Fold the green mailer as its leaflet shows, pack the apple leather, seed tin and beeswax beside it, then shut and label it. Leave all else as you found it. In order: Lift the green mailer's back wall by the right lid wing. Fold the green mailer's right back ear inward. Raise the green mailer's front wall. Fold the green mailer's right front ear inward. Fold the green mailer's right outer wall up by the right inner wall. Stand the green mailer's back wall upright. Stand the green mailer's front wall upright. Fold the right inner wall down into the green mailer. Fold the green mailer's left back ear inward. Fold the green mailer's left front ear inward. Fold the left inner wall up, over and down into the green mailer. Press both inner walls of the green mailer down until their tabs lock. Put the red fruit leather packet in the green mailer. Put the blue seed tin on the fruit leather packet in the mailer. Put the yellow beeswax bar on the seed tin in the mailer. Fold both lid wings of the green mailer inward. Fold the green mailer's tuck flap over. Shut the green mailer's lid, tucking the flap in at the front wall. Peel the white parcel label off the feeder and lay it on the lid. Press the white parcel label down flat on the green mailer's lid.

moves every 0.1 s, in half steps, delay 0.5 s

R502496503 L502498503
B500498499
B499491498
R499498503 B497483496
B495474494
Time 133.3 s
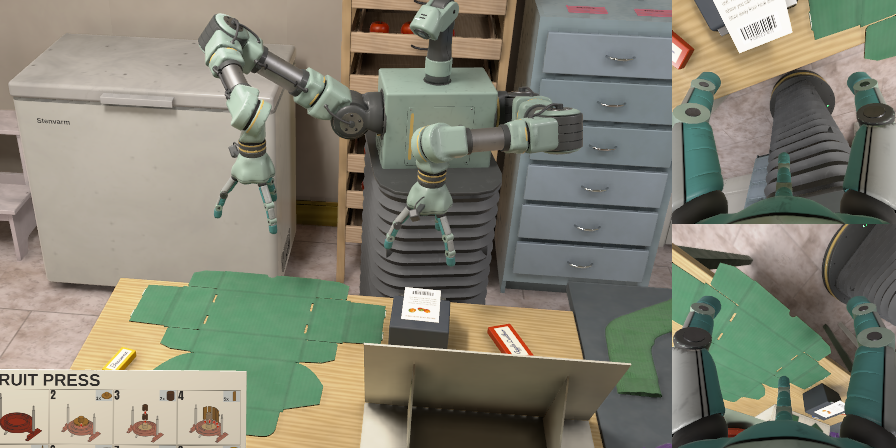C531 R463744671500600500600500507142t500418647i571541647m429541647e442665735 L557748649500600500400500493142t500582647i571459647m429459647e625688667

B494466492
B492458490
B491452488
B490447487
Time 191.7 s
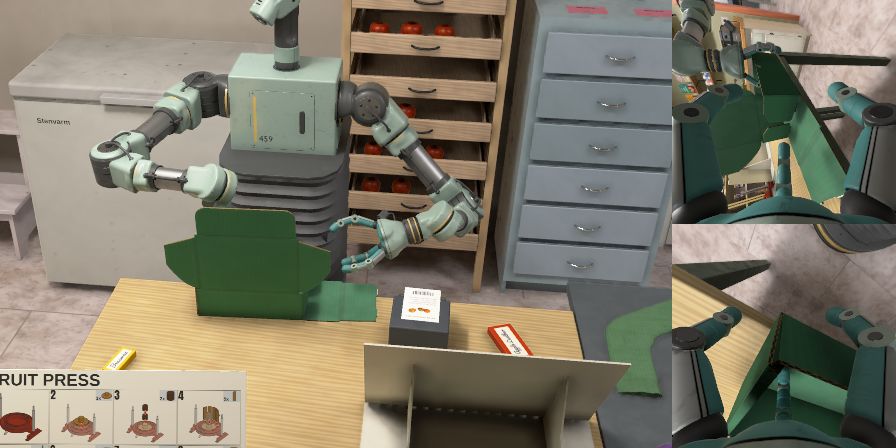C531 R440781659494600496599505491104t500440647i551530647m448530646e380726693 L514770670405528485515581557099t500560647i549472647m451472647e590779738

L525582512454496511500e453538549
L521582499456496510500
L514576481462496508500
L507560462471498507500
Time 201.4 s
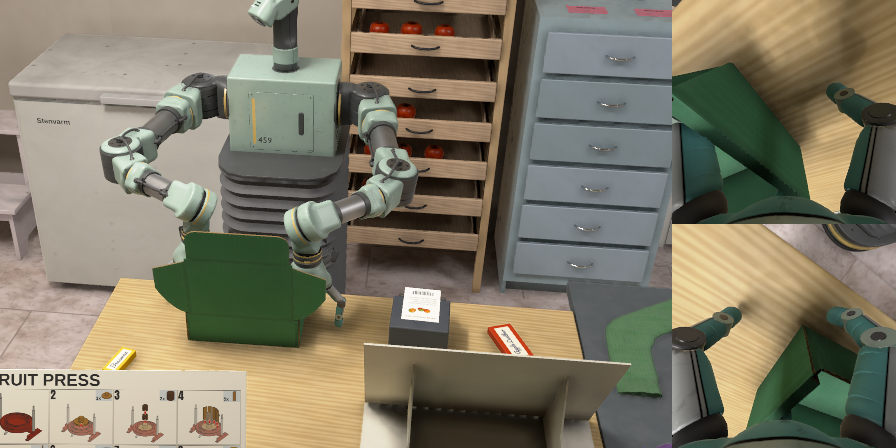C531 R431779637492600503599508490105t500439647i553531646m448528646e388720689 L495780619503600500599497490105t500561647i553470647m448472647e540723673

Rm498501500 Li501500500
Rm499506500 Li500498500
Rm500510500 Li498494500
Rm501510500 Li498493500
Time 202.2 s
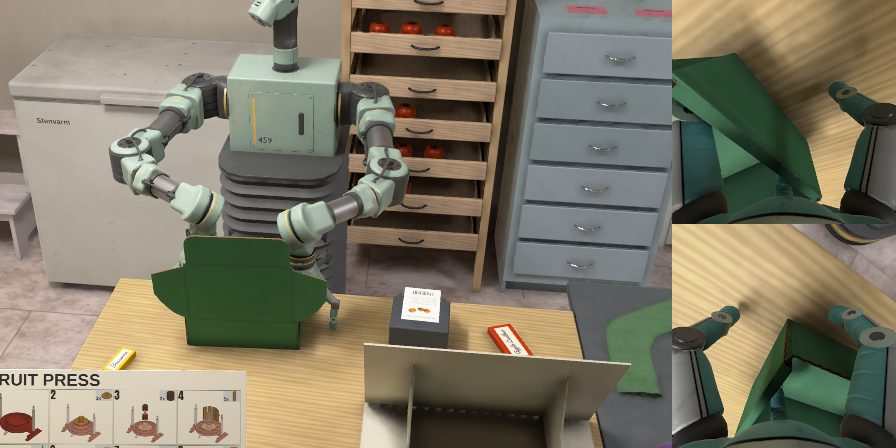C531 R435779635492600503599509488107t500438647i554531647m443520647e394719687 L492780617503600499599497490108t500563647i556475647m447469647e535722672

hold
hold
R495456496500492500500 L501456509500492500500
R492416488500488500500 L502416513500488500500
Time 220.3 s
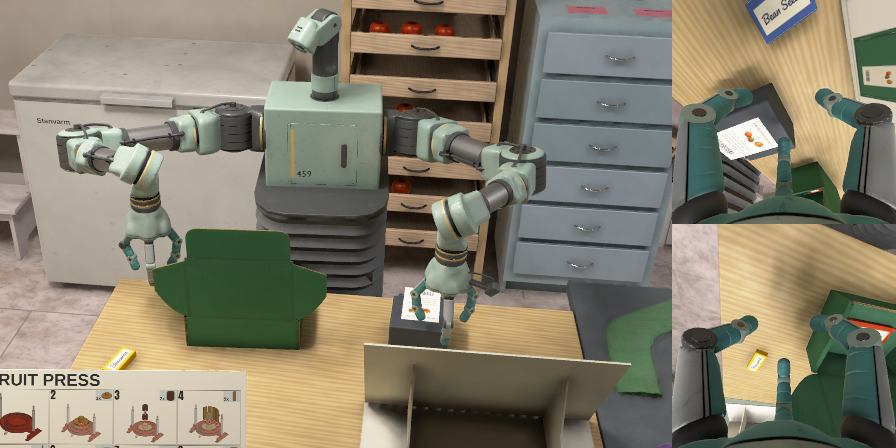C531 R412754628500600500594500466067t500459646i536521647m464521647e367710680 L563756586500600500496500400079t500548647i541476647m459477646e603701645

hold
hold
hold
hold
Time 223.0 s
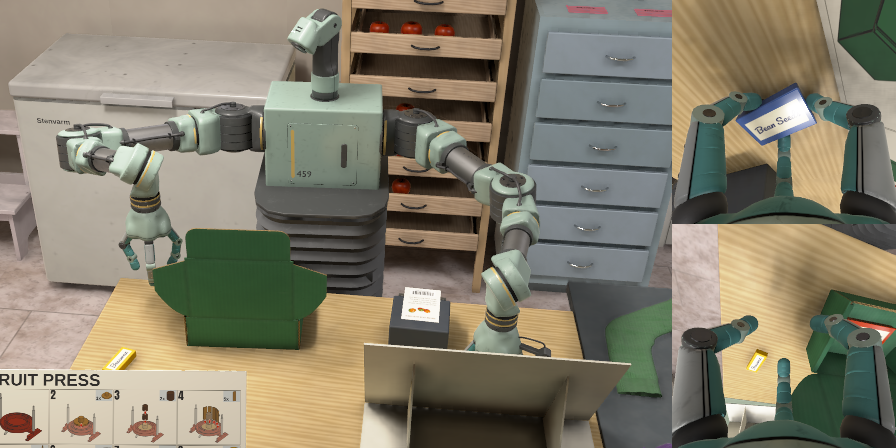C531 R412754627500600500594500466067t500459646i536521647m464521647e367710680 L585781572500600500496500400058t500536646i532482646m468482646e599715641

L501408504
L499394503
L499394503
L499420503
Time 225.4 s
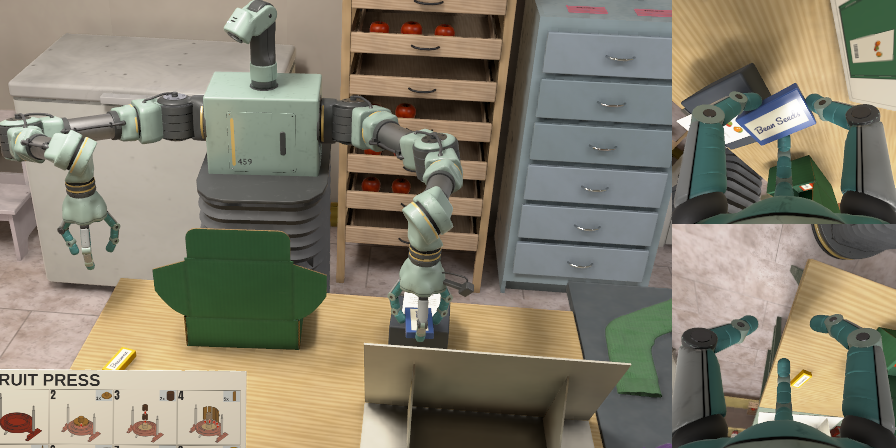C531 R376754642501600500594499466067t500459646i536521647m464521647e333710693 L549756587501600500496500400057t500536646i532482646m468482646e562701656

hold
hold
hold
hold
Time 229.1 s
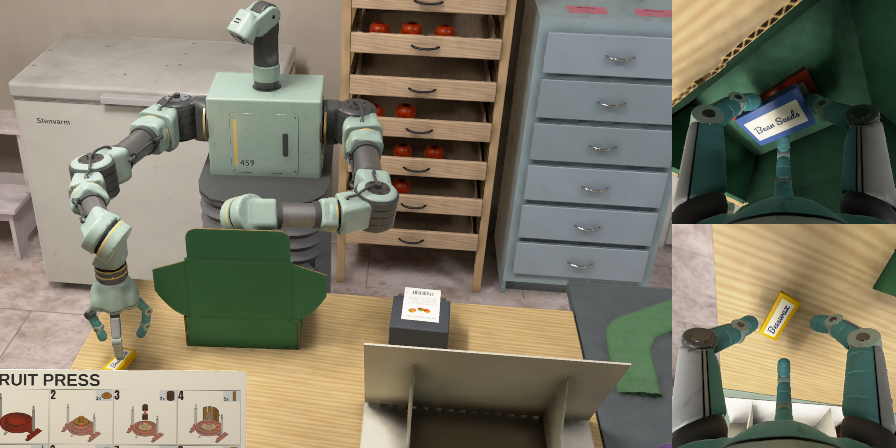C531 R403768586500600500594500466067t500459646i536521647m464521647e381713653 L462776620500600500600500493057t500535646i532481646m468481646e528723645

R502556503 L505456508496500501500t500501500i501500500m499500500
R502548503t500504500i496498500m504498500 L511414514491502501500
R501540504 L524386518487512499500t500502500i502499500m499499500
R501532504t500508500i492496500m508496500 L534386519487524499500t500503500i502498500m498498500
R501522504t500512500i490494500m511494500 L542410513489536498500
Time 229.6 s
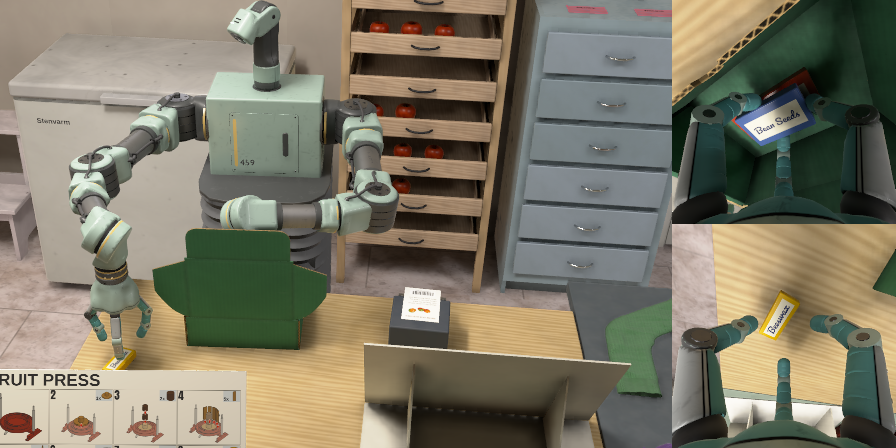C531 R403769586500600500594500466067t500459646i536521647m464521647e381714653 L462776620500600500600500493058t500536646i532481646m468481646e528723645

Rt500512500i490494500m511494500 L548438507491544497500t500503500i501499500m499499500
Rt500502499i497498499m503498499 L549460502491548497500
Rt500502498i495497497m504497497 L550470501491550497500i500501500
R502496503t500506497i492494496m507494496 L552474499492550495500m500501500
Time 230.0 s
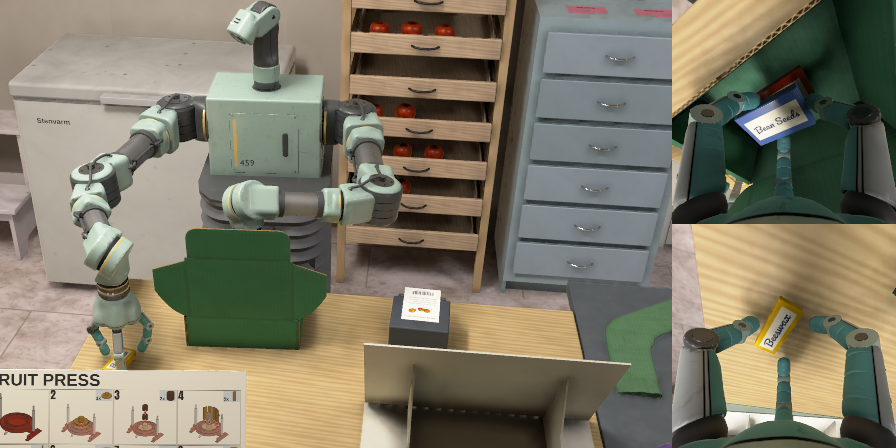C531 R403777585500600500594500466062t500461646i534520647m466519647e381719653 L464767621500600496600500491061t500537646i534480647m466480646e530716645

R502492503i493495497 L552478499492550495500
R501488504t500509498i494495498m507494498 L552480499492550495500
R501484504t500510498i496495499m505495499 L553480497492550495500
R501480504i497494499 L558478493492550495500
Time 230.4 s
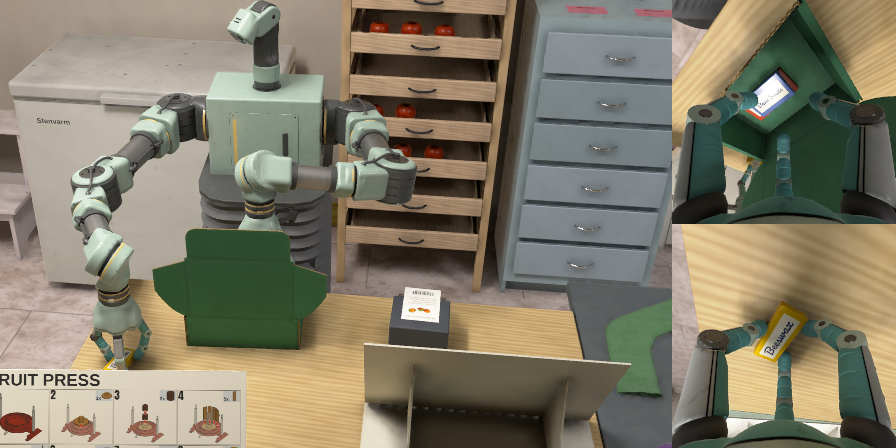C531 R403780585500600500594500465043t500470647i525515647m475515647e381721653 L470755622500600490595497470066t500540646i535479647m465479646e538707647

R501474504t500510497m503494498 L566478491492550495500
R501470504t500508497i493495497m506494497 L573478488492550495500
R502464503 L580476484492548495500
R502456503 L595474477491546497500
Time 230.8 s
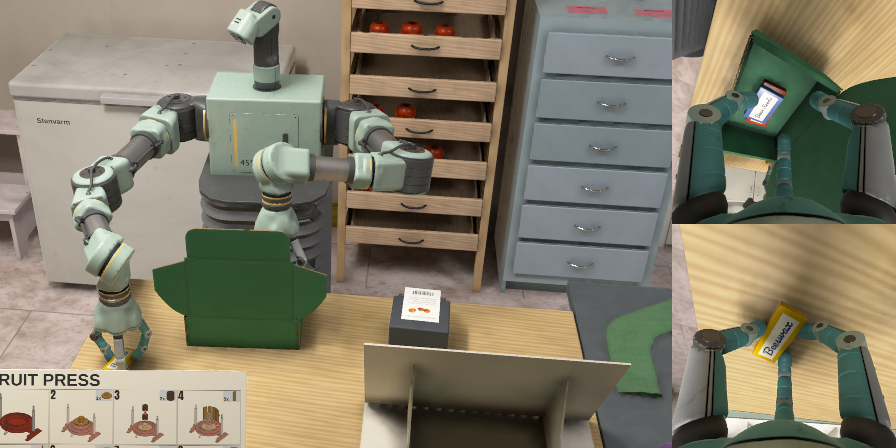C531 R403780585500600500594500466038t500469646i522514645m478514645e382720653 L479751622499599486583493445066t500541646i535479647m465480646e546703649

R502450503t500509497i496494498 L603472471491542497500
R501458504 L581478478494530499500
L547486488
hold
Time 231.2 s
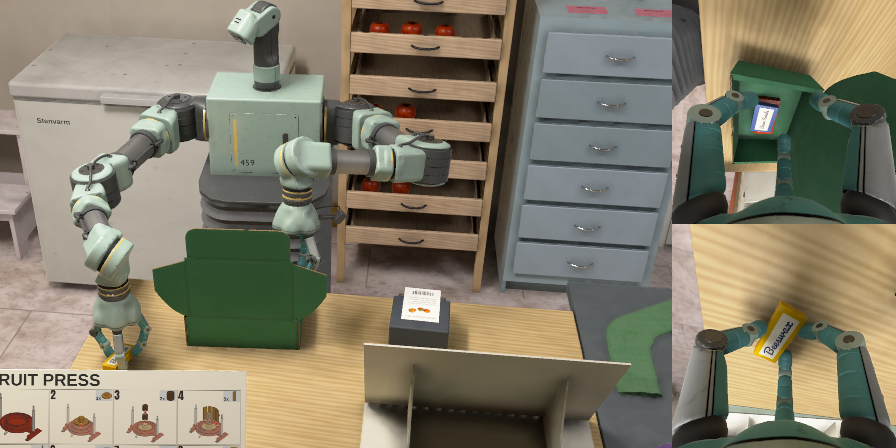C531 R403777585500600500594500466038t500470646i522514645m479514645e381719653 L488748620497598482565489425066t500541646i535480647m465480646e556700654

hold
L498498501499500498500
hold
hold
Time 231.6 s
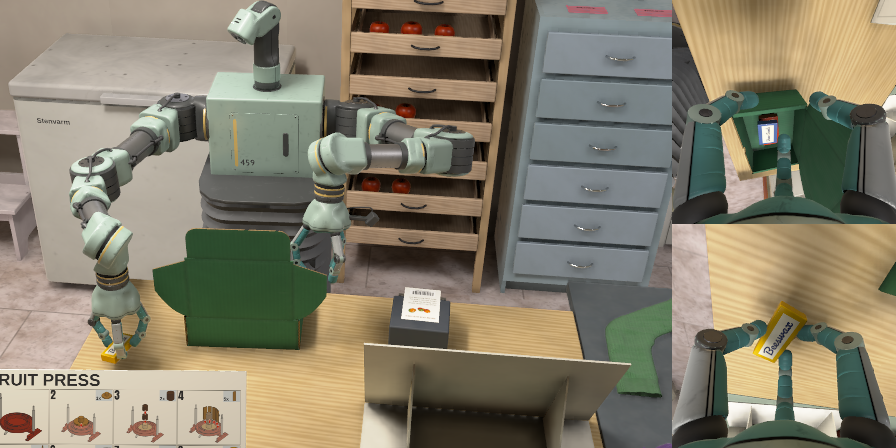C531 R403770586500600500594500466036t500470646i519514645m480514645e381714653 L503744616494598479545484412066t500541646i535480647m465480646e569698661

hold
R484480530
R469464558500498500500
R461450587500490500500 L499496503
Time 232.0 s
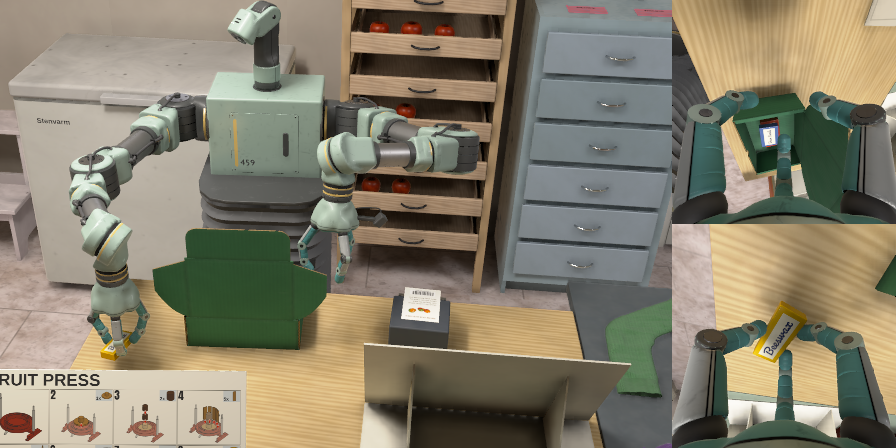C531 R403769585500600500594500466036t500470646i519514645m480514645e381714653 L505744615493598479543484411066t500541646i535480647m465480646e570698662

R471448605500482500500
R491450618500468500500
R513456623502454499500
R540466620502434499500
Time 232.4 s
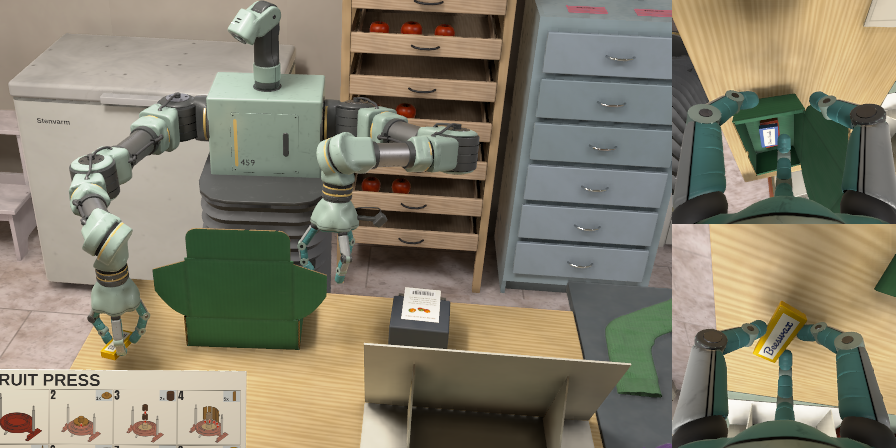C531 R403769586500600500594500466036t500470646i519514645m480514645e380714654 L506744615494597479543483411066t500541646i535480647m465480646e570698662

R563472612502418499500
R586482599503404501500
R601486585501396502500
R614492564501394502500
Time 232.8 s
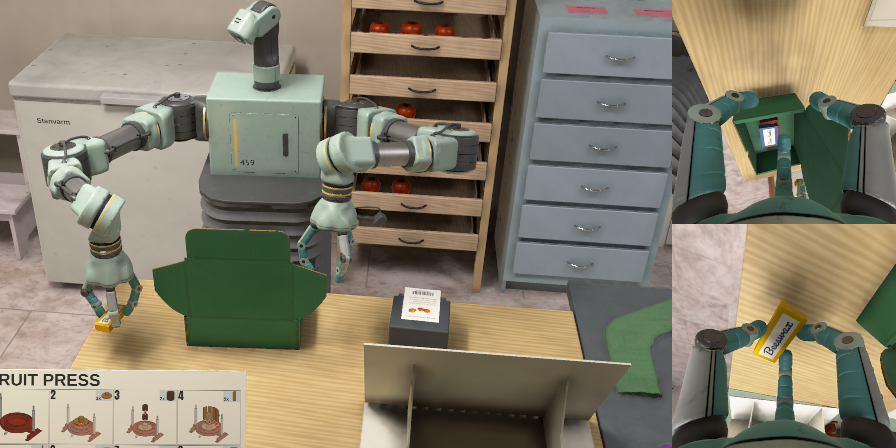C531 R398761601500600499596500474036t500470646i519514645m480514645e363710662 L505744615494597479542483411066t500541646i535480647m465480646e570698662

R620496546500396500500
R627498522502400499500
R632500505502404499500
R634500494500408500500e612492444
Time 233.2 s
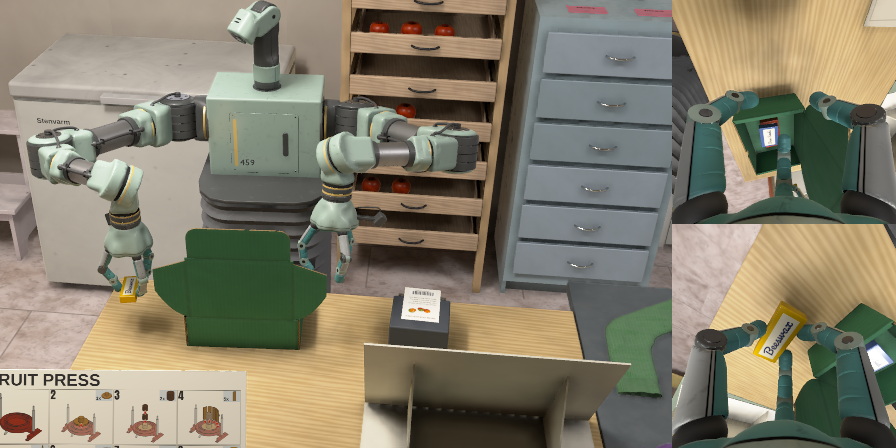C531 R406757619500600499599500514036t500470646i519514645m480514645e356707668 L505744615494597479543483411066t500541646i535480647m465480646e570698662

R635500491500410500500
R631504489500412500500
R622514490500418500500
R598536489500438500500
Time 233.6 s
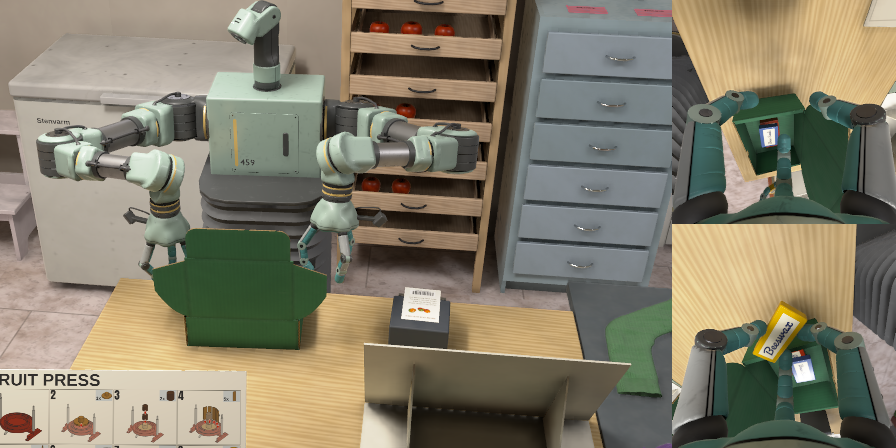C531 R424756627500600500575500566036t500470646i519514645m480514645e364704662 L505744615494597479543483411066t500541646i535480647m465480646e570698662

R569556489499458498500
R541568490
R522566493
R509554496
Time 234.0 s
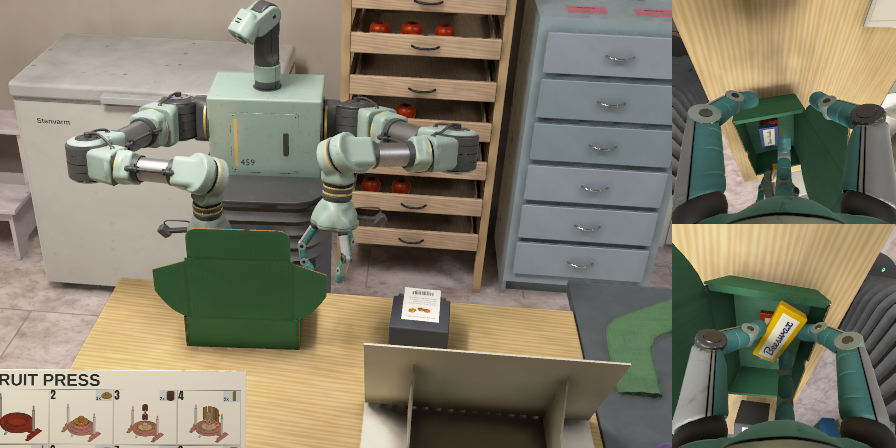C531 R446757626500600500533500594036t500470646i519514645m480514645e382702654 L506744615494597479543483411066t500541646i535480647m465480646e570698662

R503538501
R498522501
hold
hold
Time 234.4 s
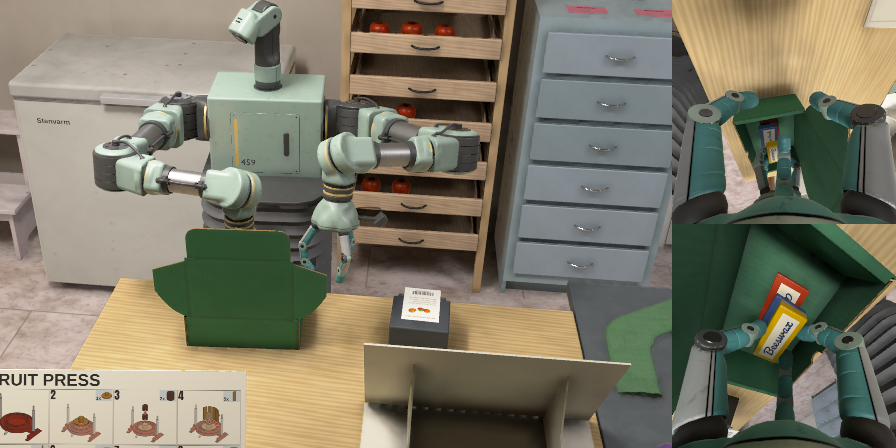C531 R460764623499600500505500600036t500470646i519514645m480514645e395706650 L506744615494597479543483411066t500541646i535480647m465480646e570698662

hold
hold
Rt500504499i498497499m502497499
Rt500499500i500499500m500499500
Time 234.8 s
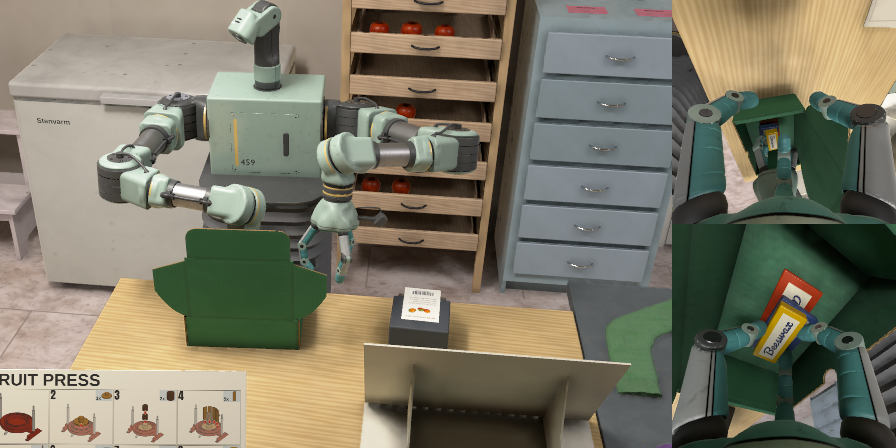C531 R461772623500600500504500600036t500470646i520514645m480514645e396711650 L506744615494597479543483411066t500541646i535480647m465480646e570698662

Rt500498500i501501500m498501500
Rt500497500i503501500m497501500
Rt500497500i504502500m496502500
R499498503t500493500i510504501m490504501
Rt500495500i510504501m490504501
Ri509503501m491503501
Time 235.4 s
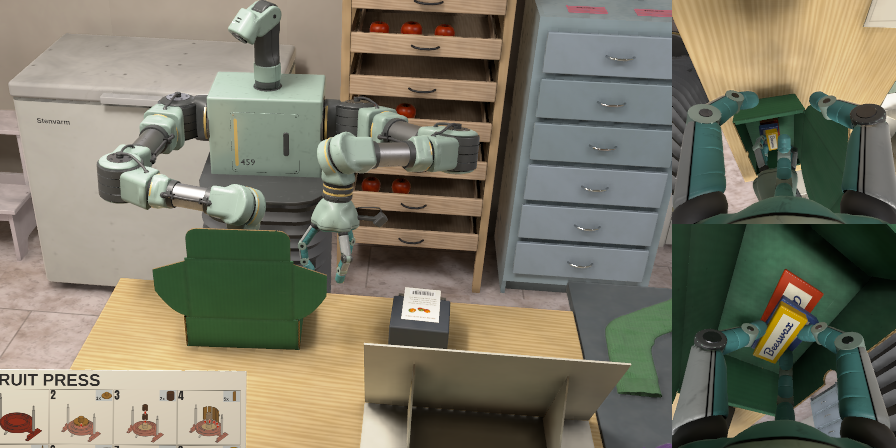C531 R461772623500600499504501600036t500469646i519514645m481515645e396711650 L506744615494597479543483411066t500541646i535480647m465480646e570698662

Ri507502501m492502501
Ri505501501m494501501
R495476503497500499500i504501501m495501501
R491440504493500500500i504501501m496501501
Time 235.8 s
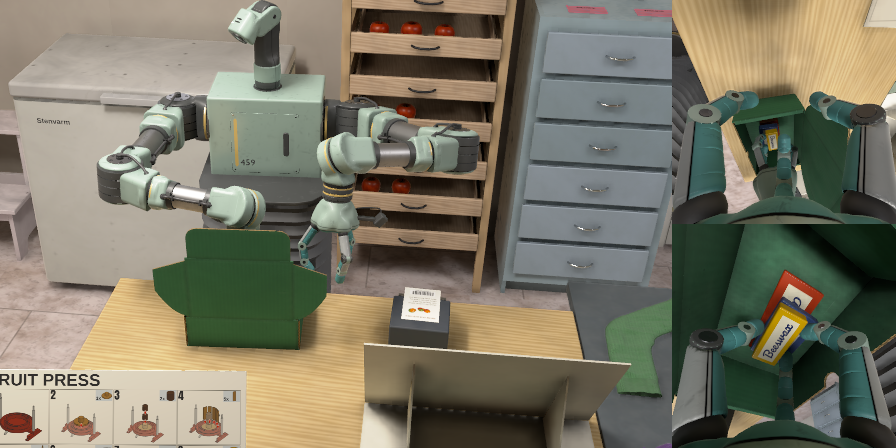C531 R461773623500600500504500600045t500465646i523516645m477516645e396711650 L506744615494597479543483411066t500541646i535480647m465480646e570698662

R476410504488504500500t500497501i503501501m497502501
R461400506484510498500m499501500
R438412507485520495500i500501500m501501500
R416430507486530493500t500499500
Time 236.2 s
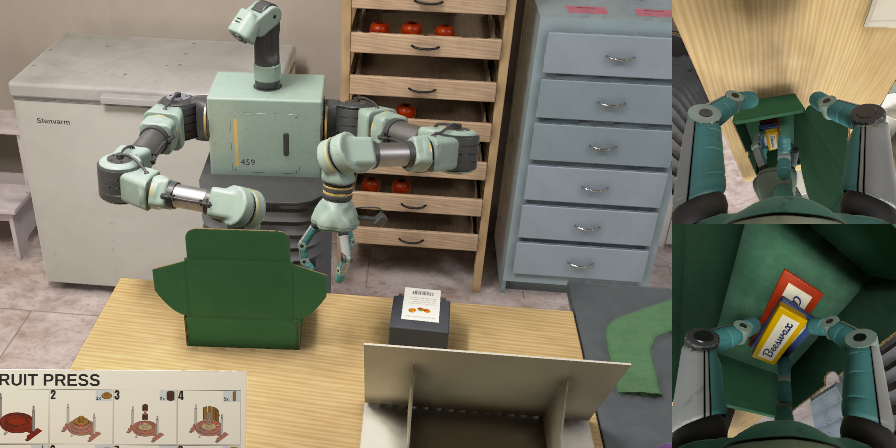C531 R461773623500600500504500600059t500462646i532519646m467519646e396711650 L506744615494597479543483411066t500541646i535480647m465480646e570698662

R399446506489538490500m501500500
R389454505488544489500
R385460503488544489500
R384462497489540490500e400506551
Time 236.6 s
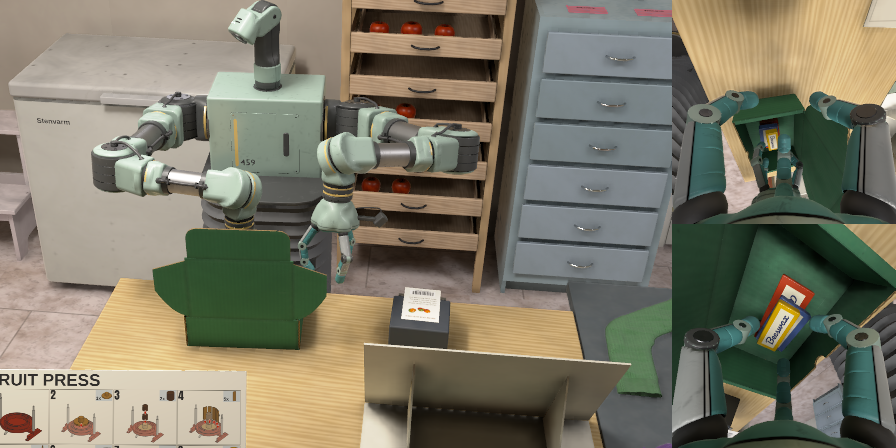C531 R458762623500600495506505600066t500460647i536520647m463521647e392704651 L506744615493597479543483411066t500541646i535480647m465480646e570698662

R384462487490534492500
R382462477491528494500
R403468475492520495500
R436478482
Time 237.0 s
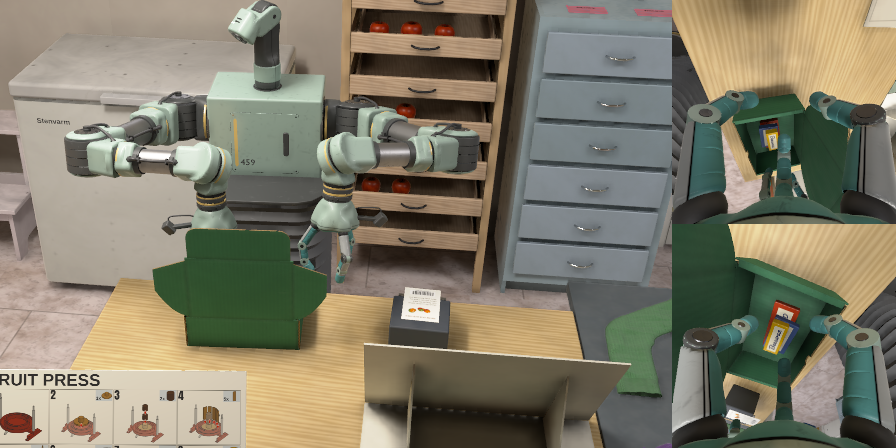C531 R444752623503599487525512596066t500459647i535521647m464521647e377699657 L506744615493597479543483411066t500541646i535480647m465480646e570698662

hold
hold
hold
hold
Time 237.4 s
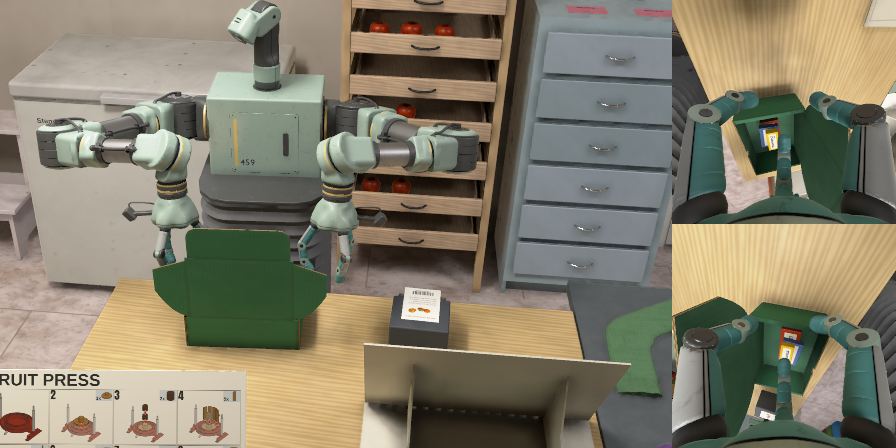C531 R426746621505598480544515588066t500459647i535521647m465521647e361700665 L505744615494597479543483411066t500541646i535480647m465480646e570698662

R498494471498496501500 L502494470497504499500
R497492440497494502500 L497492440497506499500
R510490427497496502500 L483490430497504499500
R529492438497504499500 L466492441497496499500
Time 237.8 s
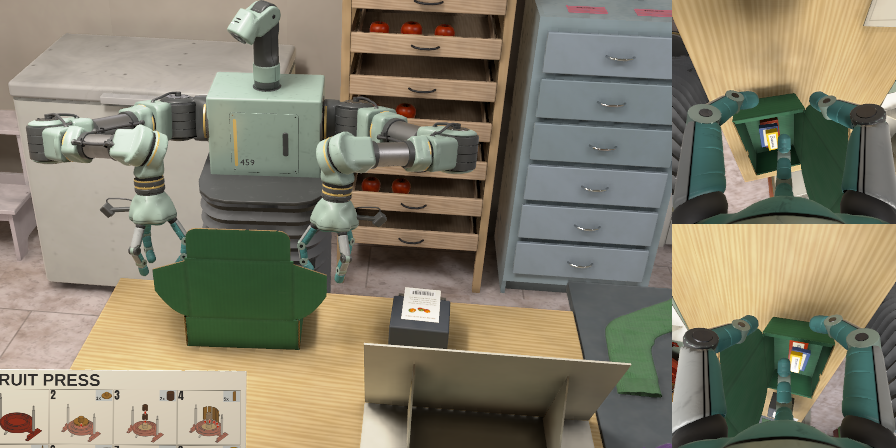C531 R417744618505597478549517586066t500459647i535521647m465521647e356699669 L505744615494597479543483411066t500541646i535480647m465480646e570698662

R551494464495520496500 L446494468498480504500
R563494487495542492500 L436494494497460509500
R561492510494568483500 L439492516495432518500
R555490522491592475500 L450490526491408527500
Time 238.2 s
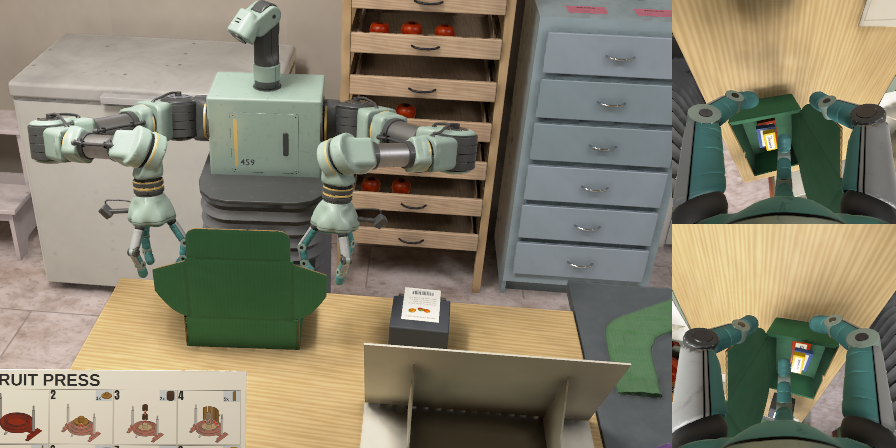C531 R417743615505597478547517586066t500459647i535521647m465521647e358699668 L505743611493597478541483411066t500541646i535480647m465480646e569697661

R546490530490606466500 L457488533490394533500
R542488532489610462500 L461488535493390538500
R545484533492602458500 L458484534495398544500
R550482529494590454500m497499500 L455482534497410547500m497501500
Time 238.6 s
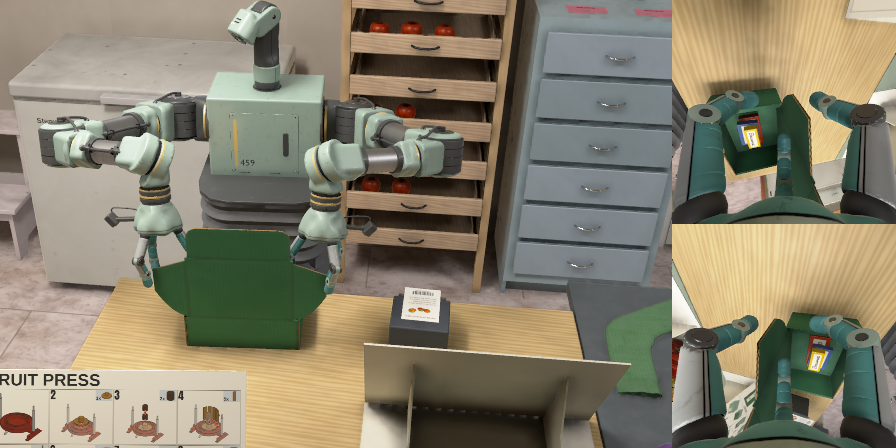C531 R423743607505597476555518582066t500459647i535521647m465521647e365698663 L499743604494597477549483414066t500541646i535480647m465480646e560697656

R552480526498570449500t500502500m496499500 L450480530502430551500t500498500m496501501e492556488
R556480521498546446500t500503499m496499500 L446480528503454553500m495500501
R559480517501518450500m496499500 L442482521507482551500m495500501
R557484511500498457500t500504499m497500500 L442484517505502544500t500496500
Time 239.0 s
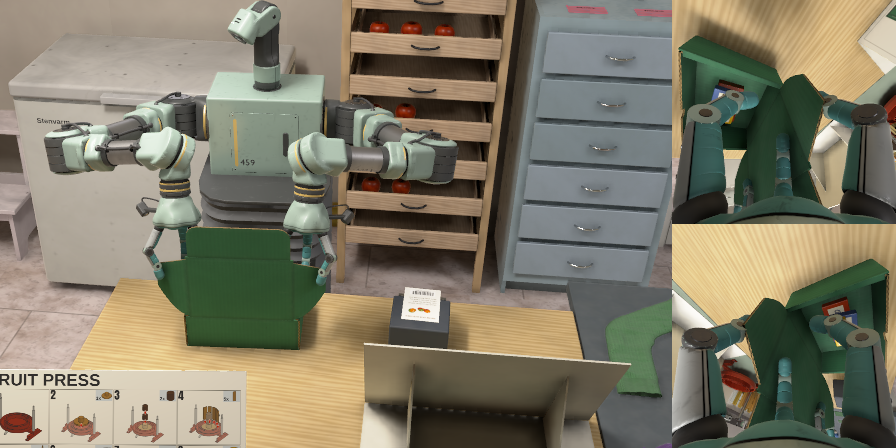C531 R431741610505595468590509542066t500457647i535521647m467522647e368702660 L491741608493595469587490452066t500542646i535480647m467479646e558700654

R543488508499490469500t500505499m500501500 L457488511504510531500m500499500
R519490504m501501500 L481490508t500495500
R480482506494494487500t500503500i498499500m502500500 L521482503493506512500m502499499
R447468506488494489500t500504499i496497499m504498499 L554470503487506513500t500500499i504498500m497498499
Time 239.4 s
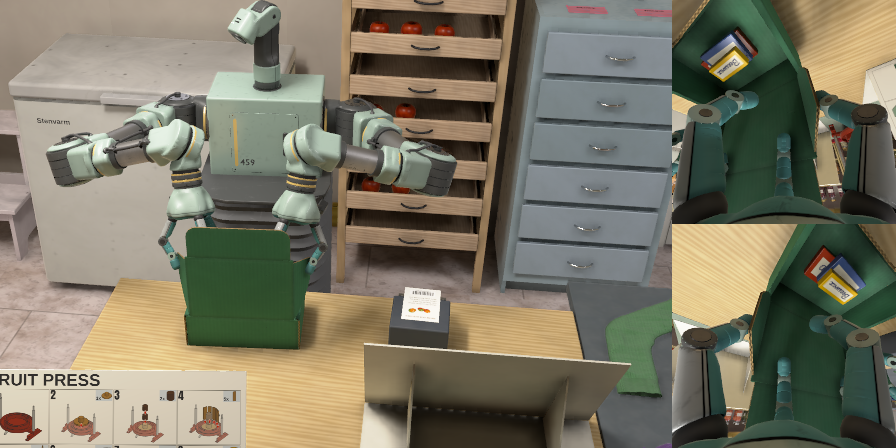C531 R440739614515591462599484501067t500457647i535521647m465520647e369708659 L483739612482591464598516492067t500543647i535480647m465480647e557707653

R429452505475482488500t500500499i499499500m501500500 L571452499475518514500t500507499i508495500m493496499
R433436503466470489500t500495500i505503500m495503500 L567438497467530515500t500509499m493496500
R451426494460468486500t500491500i510506500m491505500 L550426489462532518500t500508500i505497500
R469418485458470480500t500492501m492505500 L530418480460530523500t500504500
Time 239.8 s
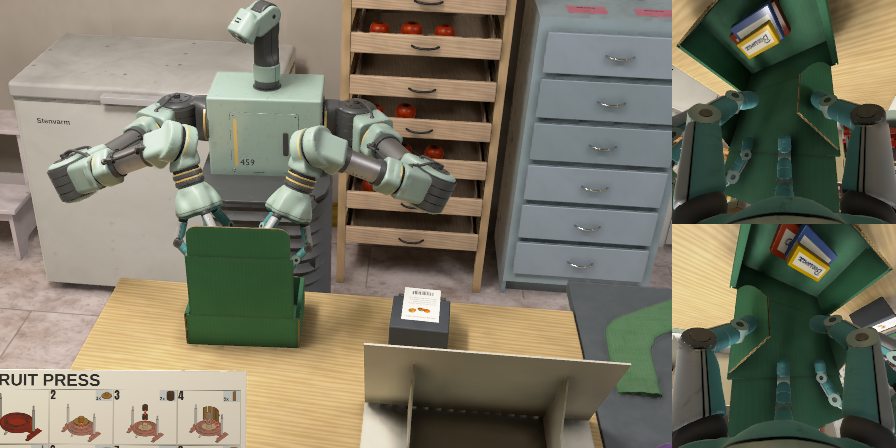C531 R448737615533587463594466502067t500458646i535521647m463520647e369716658 L475737614464587466593535491068t500543647i535480647m463479647e557715652

R482416476459476474500i506503500 L517414475462524530500t500501500
R490412473459478470500 L508412471462522534500
R491412472459480467500 L506412472464520536500
R493412471459480467500 L504412469465520537500
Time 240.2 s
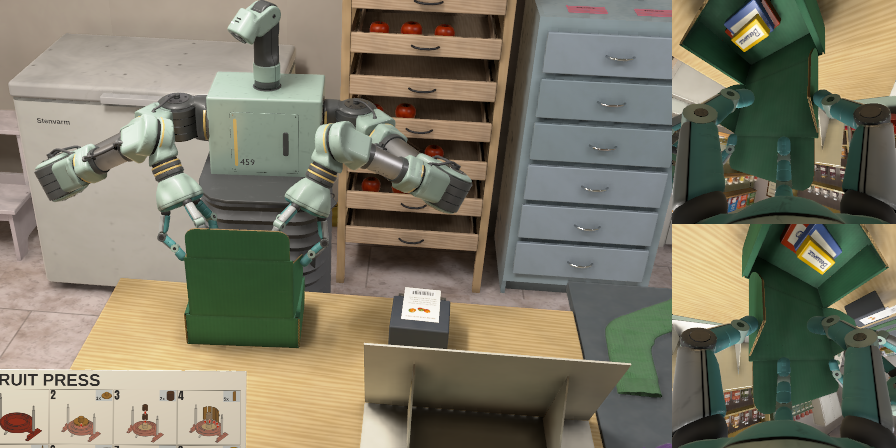C531 R439731615541580457591460513065t500458646i534520647m465520646e359718665 L484731614455580460589540480079t500547646i541476647m459476646e567718658

R495418460461480466500 L500418460465520537500
R500428445462482467500 L494428447465518537500
R507448424467484471500 L484448424469516532500
R514468405473488477500 L478470407474512526500
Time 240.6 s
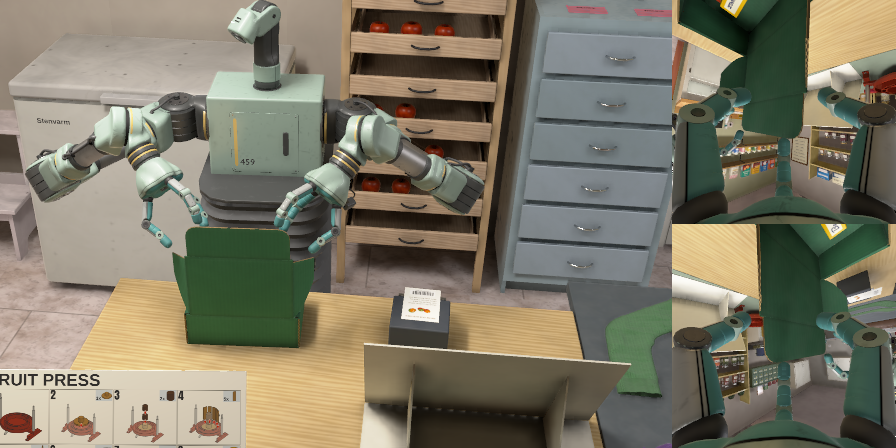C531 R435717612558563448582455536083t500450647i543525647m457525646e353723669 L487717610438563453579545458084t500550646i543475647m457475647e574722662

R521490393483492485500 L470490395
R523502397 L469504398491504508500
R517506427 L476506430
L486504464
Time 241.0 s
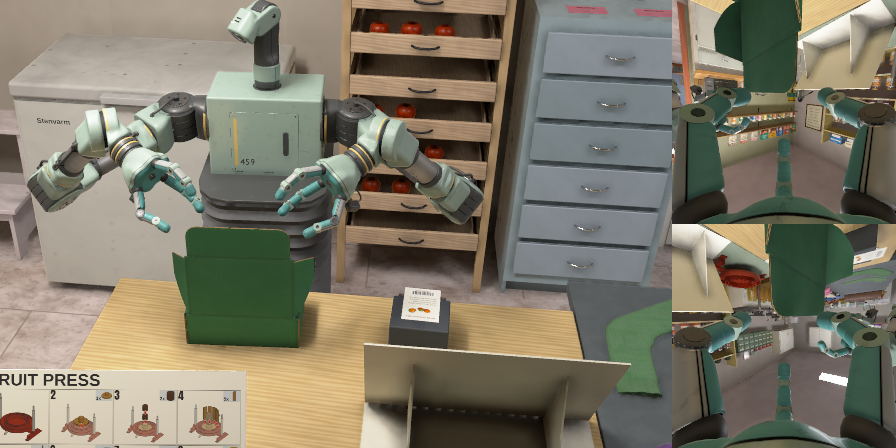C531 R435703605574539445567451555083t500450647i543525647m457525646e354729670 L487703603422539451563549440084t500550646i543475647m457475647e573728662

R505500490
hold
hold
hold
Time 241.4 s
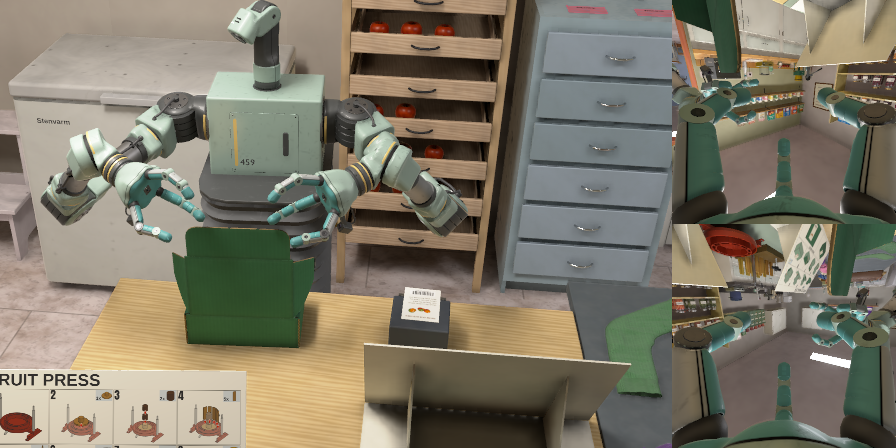C531 R438700589580525446559451564083t500450647i543525647m457525646e363733664 L482700587416525452554549431084t500550646i543475647m457475647e564732657

hold
R498514523 L499514524
R497526547e483540521 L500526548
R499528572 L501528571
